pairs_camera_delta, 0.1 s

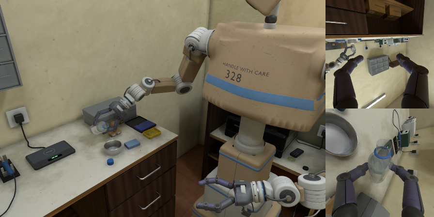R -290 87 1085, -70 69 -17, -58 -70 -43, 42, tips 0 -31 145, 0 28 146. L 122 265 732, -95 13 27, -20 38 -90, 80, tips 0 49 146, 0 -48 146. Camera 1431, 0 -90 -44

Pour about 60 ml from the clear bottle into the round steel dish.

R: position x=+0 y=+8 z=+5 rotation rx=+4.5 ry=-2.2 rz=+4.4 grip=-15 thumb thumb_x=+0 thumb_y=+28 thumb_z=-10 index index_x=+0 index_y=-40 index_z=-18 | L: position x=+0 y=+0 z=+0 grip=+1 thumb thumb_x=+0 thumb_y=+0 thumb_z=+0 index index_x=+0 index_y=-1 index_z=+0
